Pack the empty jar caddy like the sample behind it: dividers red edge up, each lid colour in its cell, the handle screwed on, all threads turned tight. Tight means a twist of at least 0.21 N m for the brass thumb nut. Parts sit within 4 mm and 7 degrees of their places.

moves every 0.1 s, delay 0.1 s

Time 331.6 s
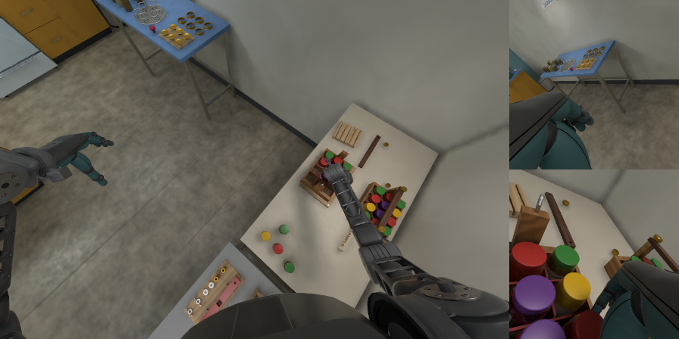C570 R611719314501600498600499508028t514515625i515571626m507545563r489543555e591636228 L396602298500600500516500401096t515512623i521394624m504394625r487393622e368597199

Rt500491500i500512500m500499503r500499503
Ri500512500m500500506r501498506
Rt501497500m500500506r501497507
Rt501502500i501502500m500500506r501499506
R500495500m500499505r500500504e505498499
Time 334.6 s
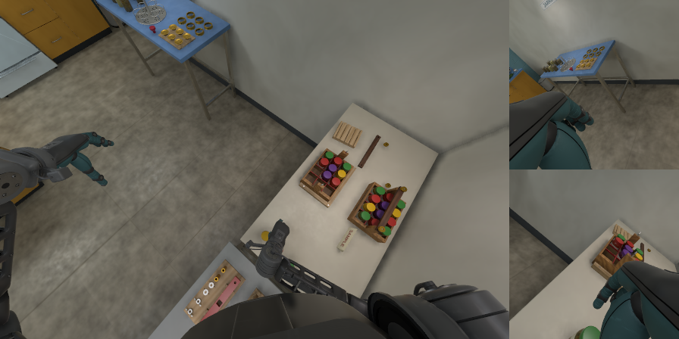C570 R516701248501600500553500585038t515510625i515583626m507543574r490540566e584633189 L396602298500600500516500401096t515512623i521394624m504394625r487393622e368597199

R482532488500491501500
R492527494500494501500
R498517498500497500500
R500507500
hold
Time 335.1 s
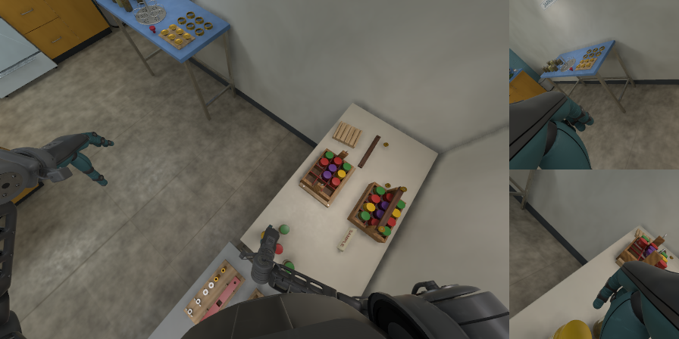C570 R511713245501600500544500590038t515510625i515583626m507543574r490540566e581635191 L396602298500600500516500401096t515512623i521394624m504394625r487393622e368597199

hold
hold
R500509500500499501500
R499518500
R500521500
R499518500
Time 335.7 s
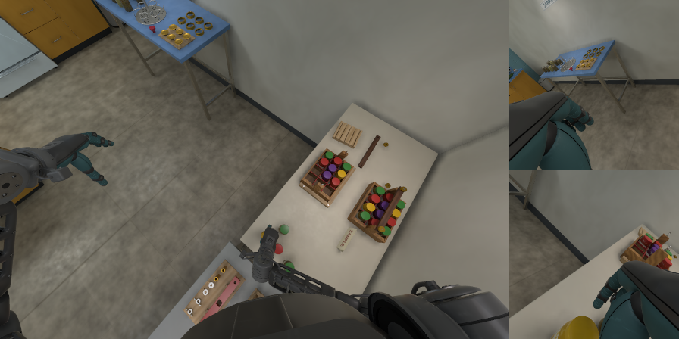C570 R511717245500600500543500590038t515510625i515583626m507543574r490540566e580635192 L396602298500600500516500401096t515512623i521394624m504394625r487393622e368597199

R500511500
hold
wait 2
Rt500504500i500496500
hold
Rt500504500i500496500
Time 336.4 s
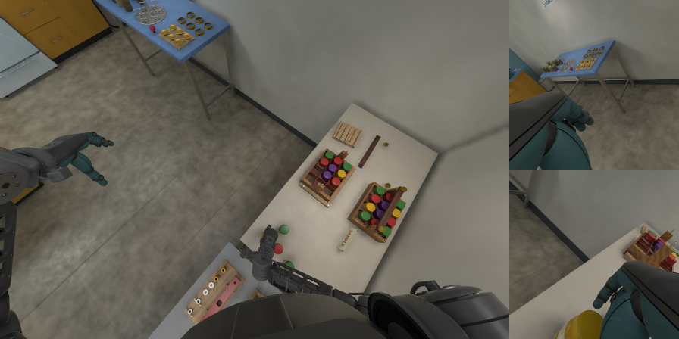C570 R511721245499600500543500590037t515511625i515582626m507543574r490540566e579636193 L396602298500600500516500401096t515512623i521394624m504394625r487393622e368597199

Rt500503500i500495500
Rt500504500i500495500
Ri500495500
Rt500499500i500494500
Ri500494500
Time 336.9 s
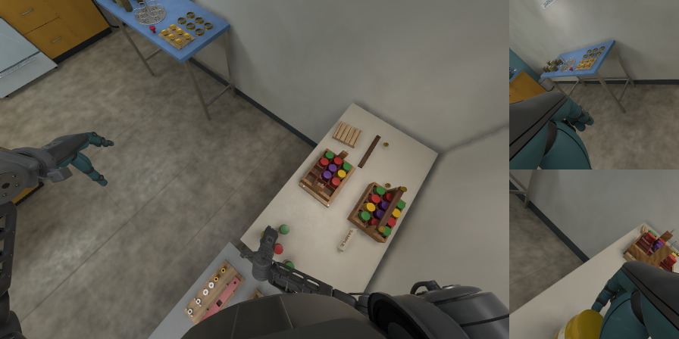C570 R511721245499600500543500590028t515516625i515575626m507543574r490540566e579636193 L396602298500600500516500401096t515512623i521394624m504394625r487393622e368597199

Rt500501500i500498500
Rt501512499i501490498m500500499r500500499
Rt501522496i502482495m500500497r500500497
Rt502528494i503475492
R500495500m500500497r500500497
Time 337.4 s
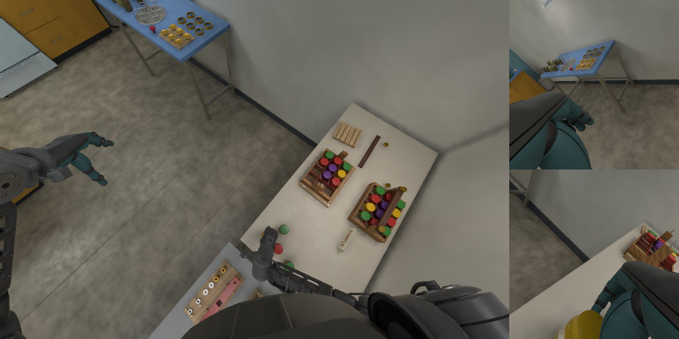C570 R511721245499600500543500590025t515517625i515571626m507543573r490540564e579636193 L396602298500600500516500401096t515512623i521394624m504394625r487393622e368597199

R500485500t502528493i504473491m500500497r500500497
R501472501500498500500m500500497e512497498
R503461504500496500500m500500497r500500497e518495499
R509455510500495500500e522493500
R516455517500495500500t502527493m500500497r500501497e525493503
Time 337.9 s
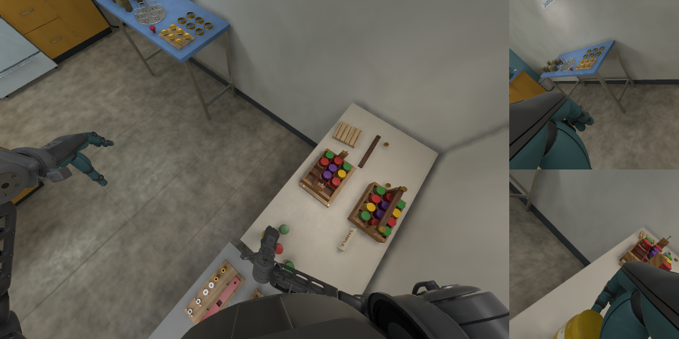C570 R512708246499600500540500592024t515518625i515571625m507543567r490540559e586633191 L396602298500600500516500401096t515512623i521394624m504394625r487393622e368597199

R522460526500494499500
R527468531500494500500
R530475535500494500500m500501498r500501499
R532481538500493500500
R533485540500493500500e533487526
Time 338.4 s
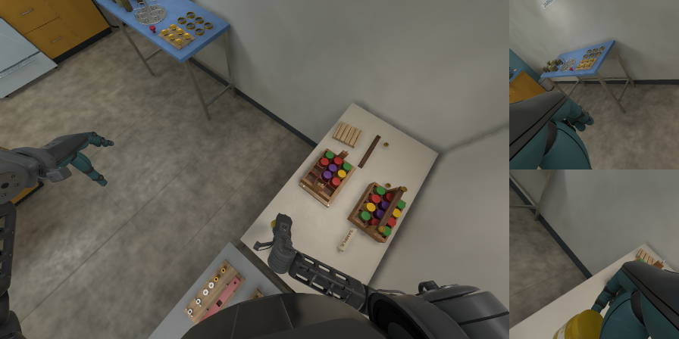C570 R524691259500600500531501595024t515518625i516571625m507544564r490541557e598630196 L396602298500600500516500401096t515512623i521394624m504394625r487393622e368597199

R534489540501493500500m500501499r499501499e533485527
R535493540501494500500e531483526
R534496540500494500500
R534497541500495500500
R535498541501495500500
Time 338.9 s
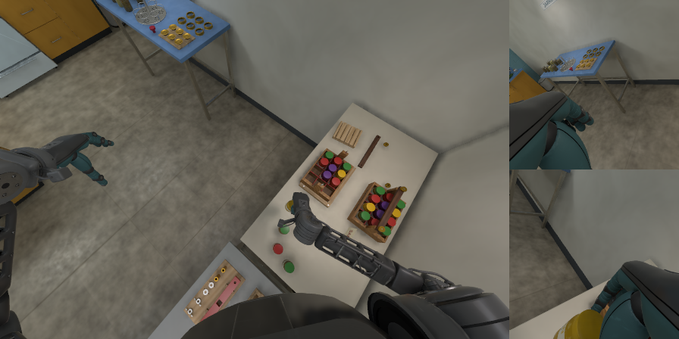C570 R542687280500600500519501598025t515518624i516571625m507545563r489543556e615622209 L396602298500600500516500401096t515512623i521394624m504394625r487393622e368597199

R535499540501495500500
R535499541500495500500
R534499541500495500500e518479524
R534499541500495500500e516479524
R535499540501495500500
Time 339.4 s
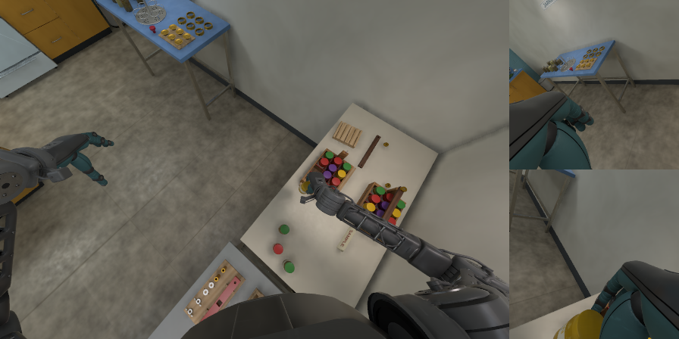C570 R561687302500600500510500600025t515518624i516571625m507545563r489543556e626612221 L396602298500600500516500401096t515512623i521394624m504394625r487393622e368597199

R534499540501495500500
R534501540500495500500
R534503541500494500500
R531509537500494500500
R527517532500495500500
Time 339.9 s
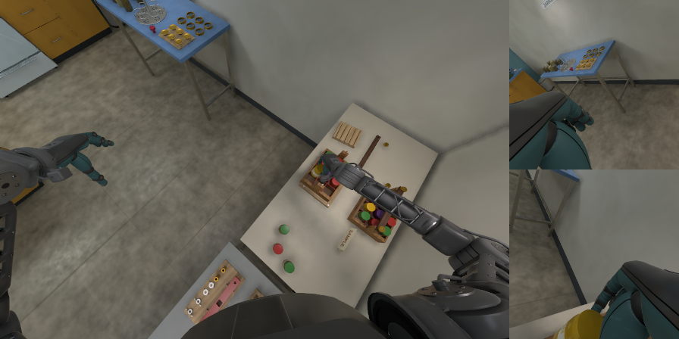C570 R580687323500600500500500600025t515518624i516571625m507545563r489543556e631604232 L396602298500600500516500401096t515512623i521394624m504394625r487393622e368597199

R518522522500496500500
R509521511501497500500
R503515503501498499500
R501507500
R500501501500500500500
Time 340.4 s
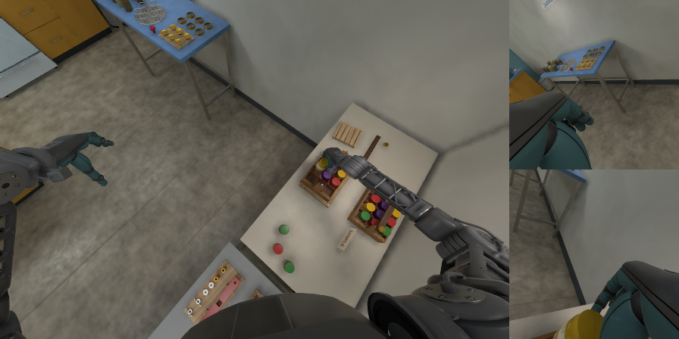C570 R589697333500600500493500600025t515518624i516571625m507545563r489543556e627607237 L396602298500600500516500401096t515512623i521394624m504394625r487393622e368597199

hold
hold
R500505499500500499500
R500512498
R499517498500500499500
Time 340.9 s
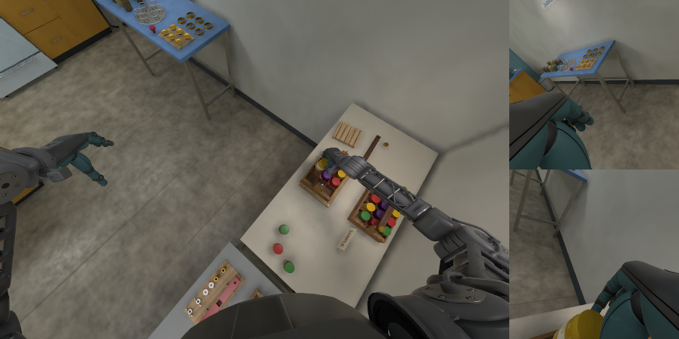C570 R589698333500600500493500600025t515518624i516571625m507545563r489543556e627608237 L396602298500600500516500401096t515512623i521394624m504394625r487393622e368597199

R500519499
R500518500
R500517500
R500515500
R500515500
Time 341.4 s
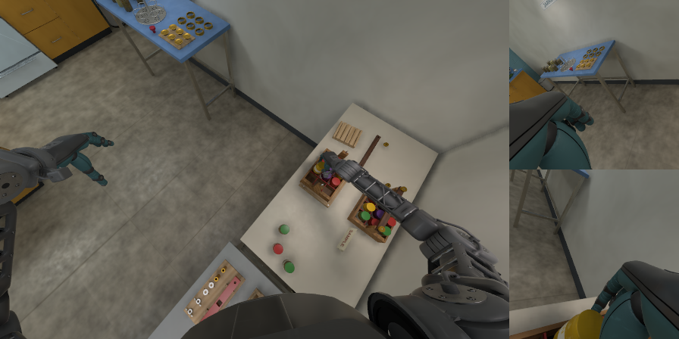C570 R589708333501600500493500600025t515518624i516571625m507545563r489543556e622613238 L396602298500600500516500401096t515512623i521394624m504394625r487393622e368597199

R501518500
R501520500
R500519500
R500516500
R501509500
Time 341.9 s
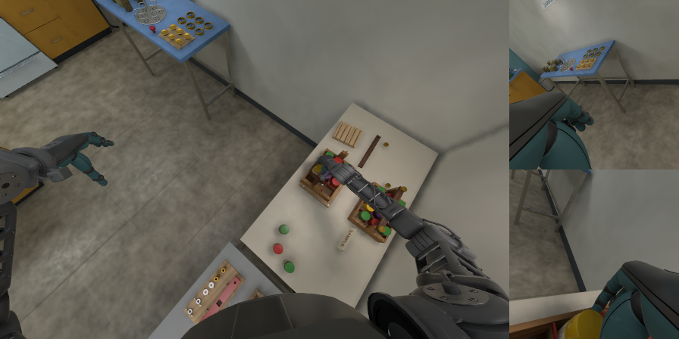C570 R589718333501600500492500600025t515518624i516571625m507545563r489543556e617618239 L396602298500600500516500401096t515512623i521394624m504394625r487393622e368597199

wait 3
Rt501514498i501486497
Rt500499500i500499500
Rt500498500i500502500
Rt500496500i500504500
Rt500492500i500512500m500499503r500499502
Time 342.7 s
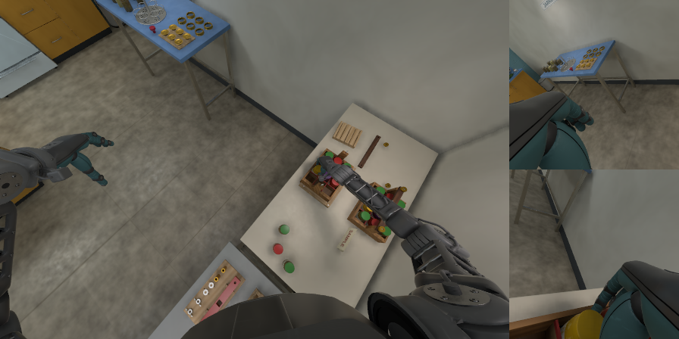C570 R589720333501600500492500600029t515515625i515573626m507545563r489543556e616619239 L396602298500600500516500401096t515512623i521394624m504394625r487393622e368597199

Rt500492500i500513500m500499506r500499505
R500500500t500497500i500508500r500500506
Ri500501500m500500506r501499506
R500495500t500502500m499500505r501499505
R500485500m499499505r501499504
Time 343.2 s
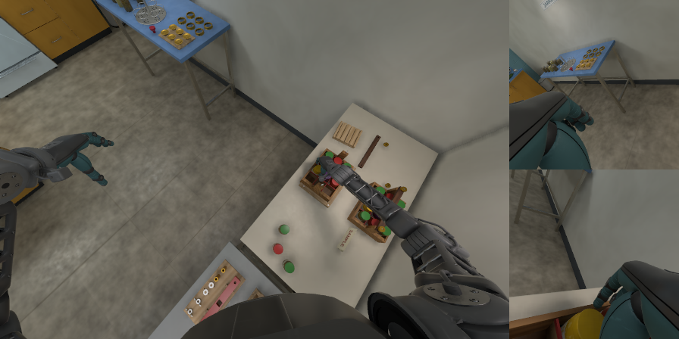C570 R589720332501600500493500600040t515509625i515584626m507544570r490541563e615619239 L396602298500600500516500401096t515512623i521394624m504394625r487393622e368597199

R500473499500498500500
R499463498500493500500e526472501
R495458491500488500500e530464502
R489459482500485500500e530461499
R483469472500483500500
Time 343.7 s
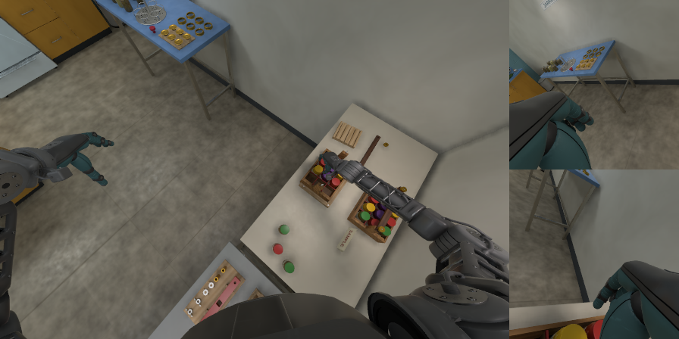C570 R587701329502600501478500598038t515510625i515583626m506543574r490541566e629605238 L396603298500600500516500401096t515512623i521394624m504394625r487393622e368597199

R482479471499482500500
R481487470499481500500
R480491468500481501500
R478494463500482501500
R476496460499482500500
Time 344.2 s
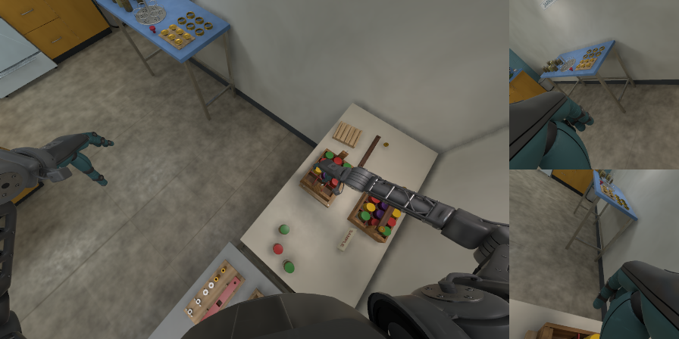C570 R576693311501600501447500585038t515510625i515583626m506543574r490541566e636591236 L396602298500600500516500401096t515512623i521394624m504394625r487393622e368597199

R474498457499482500500
R474500456500482500500
R474501454500483500500
R473500455500483500500
R472500455499483500500
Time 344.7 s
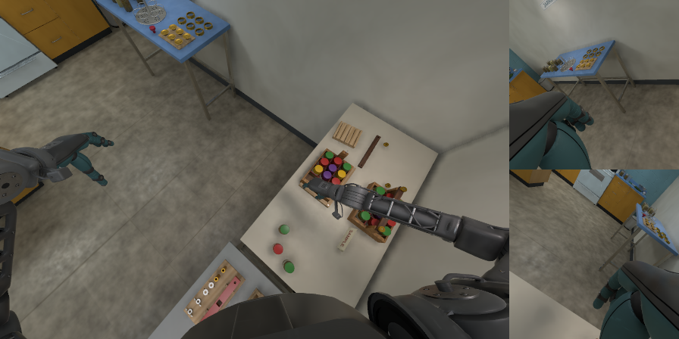C570 R563693290501600501424500565038t515510625i515583626m506543574r490541566e638588235 L396602298500600500516500401096t515512623i521394624m504394625r487393622e368597199

R473500455499482500500
R473500455499482501500
R473500455500483501500
R473500455500483500500
R473501454499482500500
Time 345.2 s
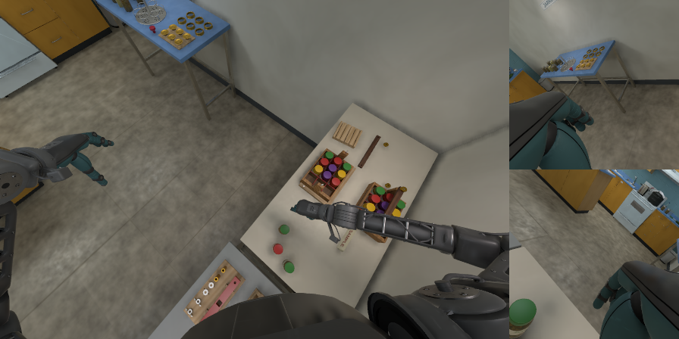C570 R548693266500600501408500538038t515510625i515583626m506543574r491541566e638589234 L396602298500600500516500401096t515512623i521394624m504394625r487393622e368597199

R474502456499482500500
R475504459500482500500
R476505462500482500500
R479508466499482500500
R481512469499482500500
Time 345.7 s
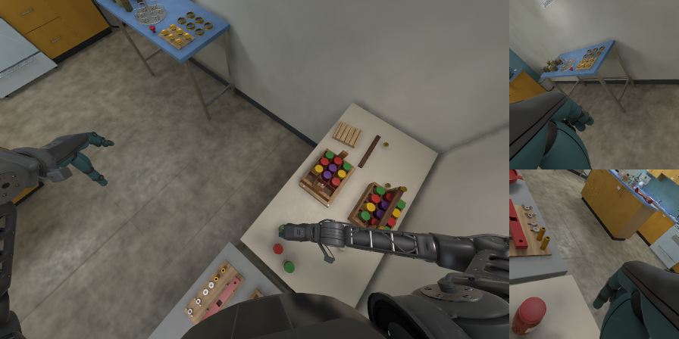C570 R535694244500600501400500505038t515510625i515583626m506543574r490541566e634597233 L396602298500600500516500401096t515512623i521394624m504394625r487393622e368597199

R482518469499482500500
R483524472500483500500
R487530479500484500500
R491530487500487500500
R496525494499491500500
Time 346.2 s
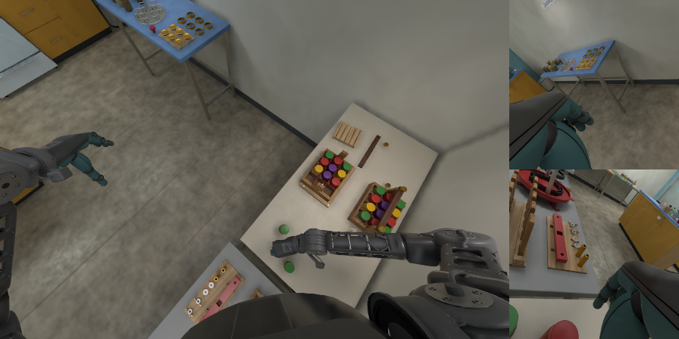C570 R526708230500600501404500472038t515510625i515583626m506543574r490541566e624611238 L396602298500600500516500401096t515512623i521394624m504394625r487393622e368597199

R499516498499494500500
R500507501
hold
hold
hold
R501506498
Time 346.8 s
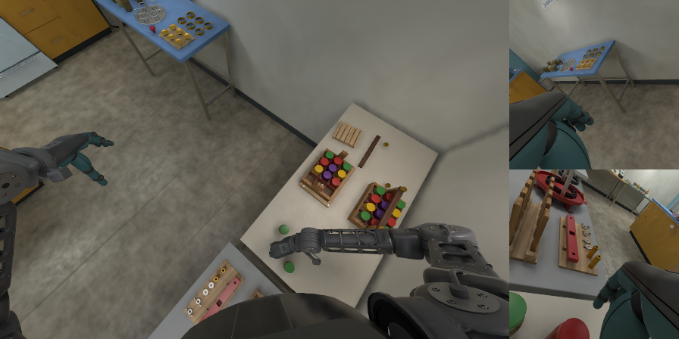C570 R526713230500600500406500467038t515510625i515583626m506543574r490541566e621613241 L396602298500600500516500401096t515512623i521394624m504394625r487393622e368597199

R502512496
R501515496
R501515498500501500500
R500514498
R501511499
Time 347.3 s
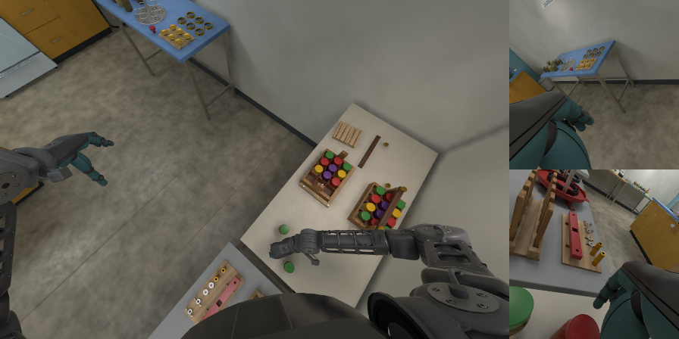C570 R526718229500600500405500468038t515510625i515583626m506543574r490541566e619616240 L396602298500600500516500401096t515512623i521394624m504394625r487393622e368597199

R500507500
hold
R500500500
hold
Rt500504500i500497500
hold
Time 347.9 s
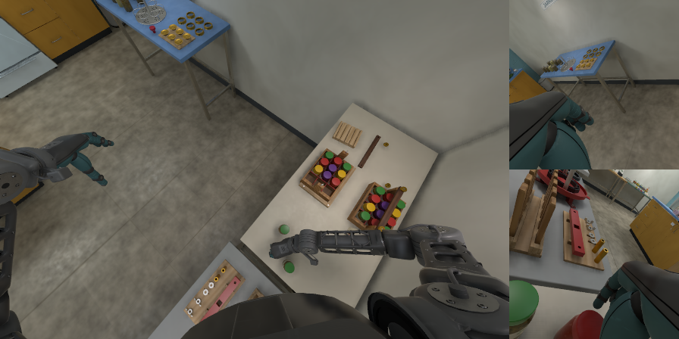C570 R526721228500600500405500468038t515510625i515583626m506543574r490541566e618617240 L396602298500600500516500401096t515512623i521394624m504394625r487393622e368597199

Rt500504500i500496500
Rt500503500i500495500
Rt500504500i500495500
Ri500494500
Rt500504500i500494500
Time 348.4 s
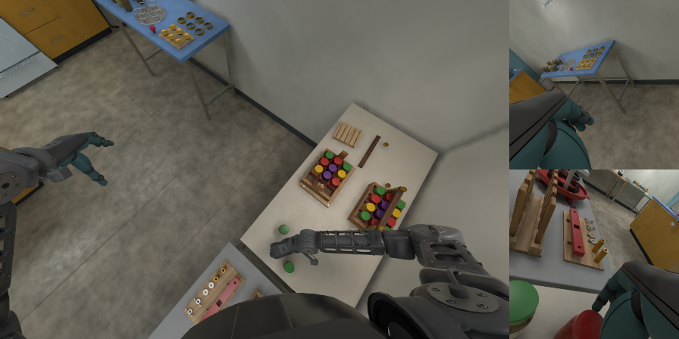C570 R526721228500600500405500468029t515516625i515576626m506543574r490541566e618617240 L396602298500600500516500401096t515512623i521394624m504394625r487393622e368597199

Rt500499500i499493500
Ri499496500
Rt501510499i501490498m500501499r500500499
Rt502522496i503482495m500500497r499500497
Rt502529493i504475492
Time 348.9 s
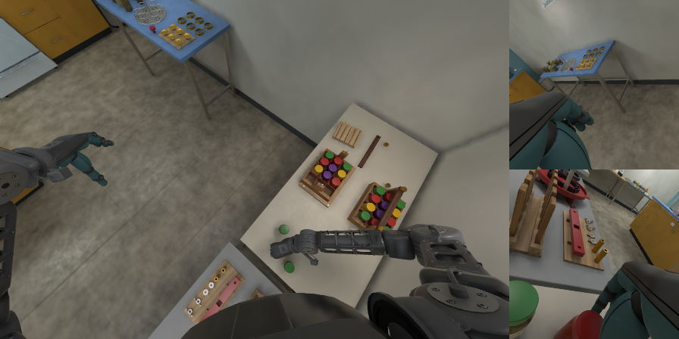C570 R526721228500600500405500468026t515516625i515571626m506543574r490541566e618617240 L396602298500600500516500401096t515512623i521394624m504394625r487393622e368597199

R500498500i503475492m501500497r500500497
R500490500t502528493i503474492m501500497r500500497
R500480500i503473491m500500497
R501467501500502500500m500500497r500500497
R503457503500504500500
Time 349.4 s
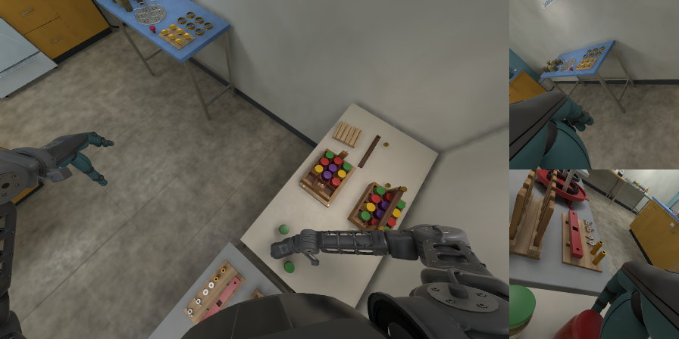C570 R526717228500600500405500468024t515518625i515571626m507543569r490541561e620615240 L396602298500600500516500401096t515512623i521394624m504394625r487393622e368597199

R507452508500505500500m500500497r500501497
R510452513500506500500
R515455519500506500500
R519459524500506500500m500501498r500501498
R523465531500506500500
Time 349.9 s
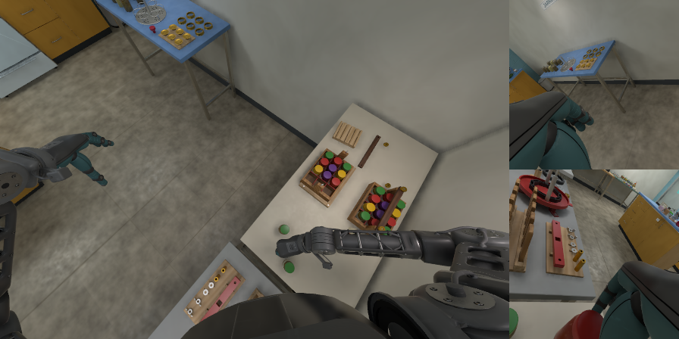C570 R532691235500600500402500478024t515518625i514571625m506543565r490542557e633596239 L396602298500600500516500401096t515512623i521394624m504394625r487393622e368597199

R526471535500506500500
R528478538500506500500
R529483539500507501500
R530488541500507501500
R531492541500506500500
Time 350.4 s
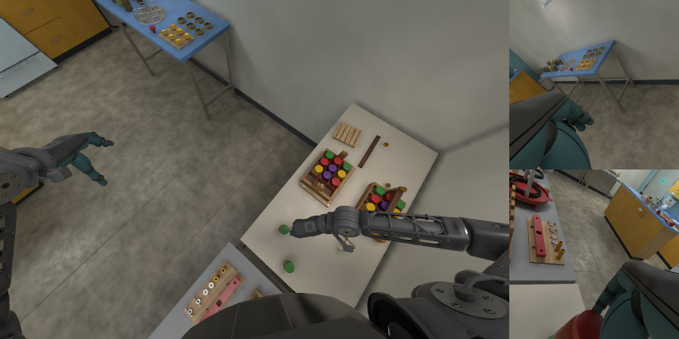C570 R545679252500600500401500489024t515518625i514571625m506544563r490543556e639580240 L396602298500600500516500401096t515512623i521394624m504394625r487393622e368597199

R531495542500505500500
R531497542500505500500
R531498542500505500500
R530499542500505500500
R531499542500505500500
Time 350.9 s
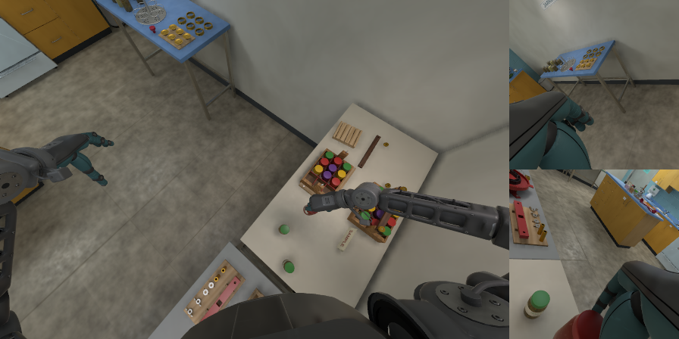C570 R562677275500600500400500499024t515518625i514571625m506544563r490543556e641570239 L396602298500600500516500401096t515512623i521394624m504394625r487393622e368597199

R531499542500505500500
R531499542500505500500t501528492m500501499r500501500
R530500542500505500500
R531503542500505500500
R531507541500506499500
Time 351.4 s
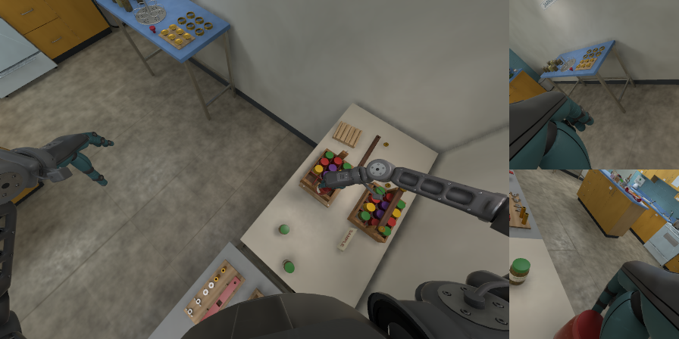C570 R580677299500600500400500509025t514518624i514571625m506545563r490543556e640573242 L396602298500600500516500401096t515512623i521394624m504394625r487393622e368597199

R527516537500506499500
R523527531500506500500
R513536519501505500500e488526514
R505539507
R501532501
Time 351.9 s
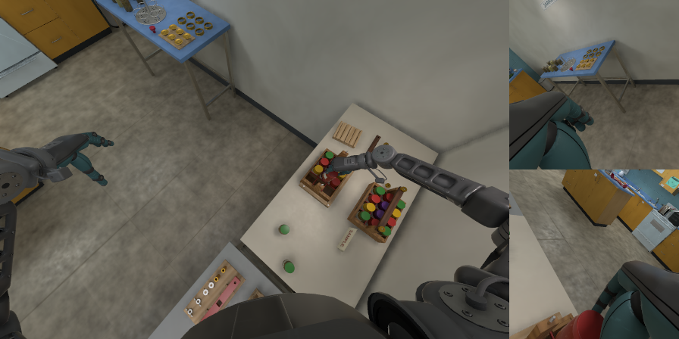C570 R592690314500600500402500519025t514518624i514571625m506545562r490543556e635586249 L396602298500600500516500401096t515512623i521394624m504394625r487393622e368597199

R500523500
R500511500
hold
R501499500
hold
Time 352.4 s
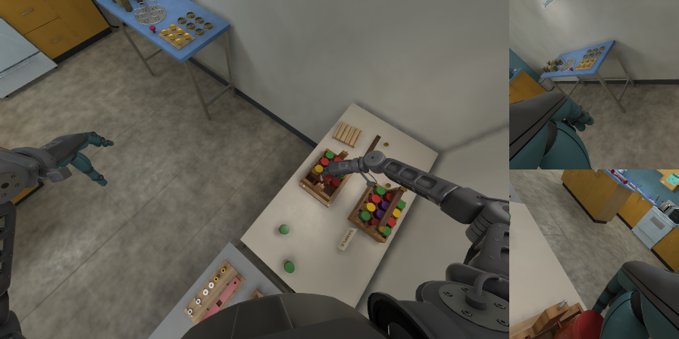C570 R592698314500600500402500519025t514518624i514571625m506545562r490543556e632590250 L396602298500600500516500401096t515512623i521394624m504394625r487393622e368597200

hold
hold
R498503496499500500500
R496508492
R496514492
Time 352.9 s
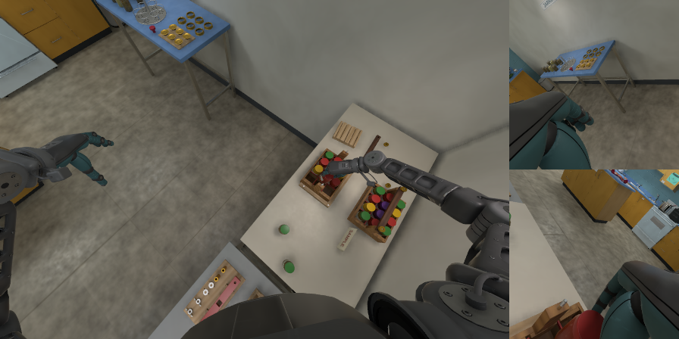C570 R592698314500600500402500519025t514518624i514571625m506545562r490543556e632590249 L396602298500600500516500401096t515512623i521394624m504394625r487393622e368597200

R498517496
R499518499500501500500
R499518499
R500516500
R500515501
